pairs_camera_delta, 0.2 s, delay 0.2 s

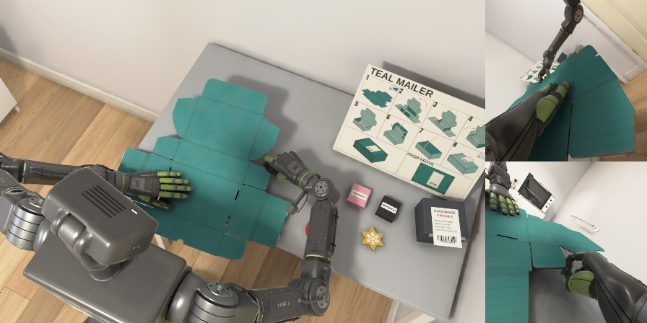R 94 26 1497, -34 8 94, -56 -81 -13, 0, tips 33 78 94, 28 109 122, 6 40 64, -10 38 59, -22 37 55. L -246 104 1512, 42 22 88, -90 5 42, 35, tips 61 -100 76, 27 -145 95, 3 -156 99, -18 -145 97, -40 -123 85. Base. Camera 2136, 1 -48 -88

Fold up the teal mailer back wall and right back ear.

R: position x=-12 y=-8 z=-2 rotation rx=+0.5 ry=-1.2 rz=-1.1 thumb thumb_x=+0 thumb_y=+0 thumb_z=+0 index index_x=+1 index_y=+2 index_z=-1 middle middle_x=+0 middle_y=+0 middle_z=+0 ring ring_x=+0 ring_y=-1 ring_z=+1 little little_x=+0 little_y=+0 little_z=+0 | L: position x=-9 y=+14 z=+0 rotation rx=-14.6 ry=-8.2 rz=+4.9 grip=-14 thumb thumb_x=+0 thumb_y=-1 thumb_z=-1 index index_x=+1 index_y=+5 index_z=+5 middle middle_x=+2 middle_y=+5 middle_z=+4 ring ring_x=+1 ring_y=+1 ring_z=+2 little little_x=+0 little_y=+0 little_z=+1 | base forward=+0 left=+0 turn_left=+0.0
